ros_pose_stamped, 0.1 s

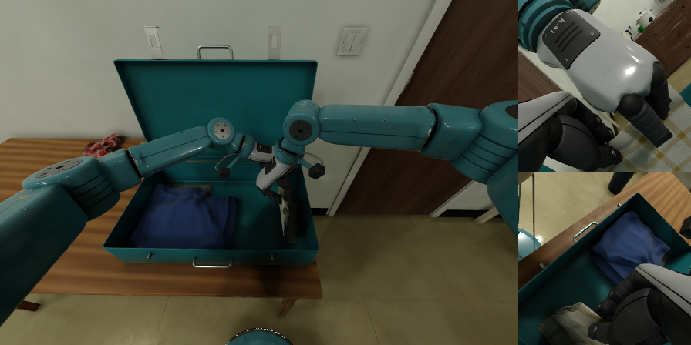R 451 -59 180, -1 -38 -93, 1 93 -38, 1, tips 15 33 125, 21 49 125, 4 50 125. L 523 -70 182, 0 -38 -93, 2 93 -38, 0, tips 15 -36 126, 22 -51 126, 4 -51 127. Base. Head 0 46. Camera 158 0 581, 70 0 -72, 0 -100 0
right_pose: {position: {x: 0.4509, y: -0.0593, z: 0.1800}, orientation: {x: -0.008, y: -0.981, z: 0.192, w: 0.005}}
right_gripper: {position: 0.0010}
right_thumb: {thumb_x: 0.0146, thumb_y: 0.0334, thumb_z: 0.1248}
right_index: {index_x: 0.0207, index_y: 0.0486, index_z: 0.1251}
right_middle: {middle_x: 0.0041, middle_y: 0.0502, middle_z: 0.1255}
left_pose: {position: {x: 0.5230, y: -0.0701, z: 0.1815}, orientation: {x: -0.008, y: -0.982, z: 0.191, w: 0.000}}
left_gripper: {position: 0.0002}
left_thumb: {thumb_x: 0.0154, thumb_y: -0.0357, thumb_z: 0.1256}
left_index: {index_x: 0.0224, index_y: -0.0508, index_z: 0.1258}
left_middle: {middle_x: 0.0038, middle_y: -0.0511, middle_z: 0.1266}
base: {forward: 0.0000, left: 0.0000, turn_left: 0.000}
head: {pan: 0.000, tilt: 0.797}

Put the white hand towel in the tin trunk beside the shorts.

right_pose: {position: {x: 0.4508, y: -0.0453, z: 0.1706}, orientation: {x: -0.008, y: -0.981, z: 0.192, w: 0.004}}
right_gripper: {position: 0.0000}
right_thumb: {thumb_x: 0.0158, thumb_y: 0.0460, thumb_z: 0.1209}
right_index: {index_x: 0.0200, index_y: 0.0418, index_z: 0.1224}
right_middle: {middle_x: 0.0048, middle_y: 0.0469, middle_z: 0.1241}
left_pose: {position: {x: 0.5227, y: -0.0563, z: 0.1720}, orientation: {x: -0.009, y: -0.982, z: 0.191, w: 0.001}}
left_gripper: {position: 0.0000}
left_thumb: {thumb_x: 0.0160, thumb_y: -0.0498, thumb_z: 0.1215}
left_index: {index_x: 0.0205, index_y: -0.0410, index_z: 0.1218}
left_middle: {middle_x: 0.0044, middle_y: -0.0450, middle_z: 0.1235}
base: {forward: 0.0000, left: 0.0001, turn_left: 0.000}
head: {pan: 0.000, tilt: 0.796}
